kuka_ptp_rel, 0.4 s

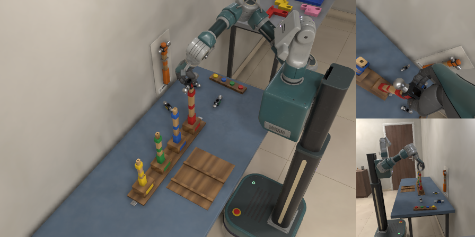R joints 117 15 -99 105 -90 92 -97, 457 53 319, -23 -21 -95, 97 -1 -23, 25, tips 14 28 124, 23 68 125, 6 68 125, -10 42 56, -22 42 51. Torso joints 615. Base. Camera -137 971 1304, 39 -54 -74, -83 -55 -4

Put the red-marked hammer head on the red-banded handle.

PTP_REL {A1 0.36, A2 2.64, A3 0.00, A4 5.54, A5 -4.08, A6 -2.56, A7 4.84}
GRIP(10.4)
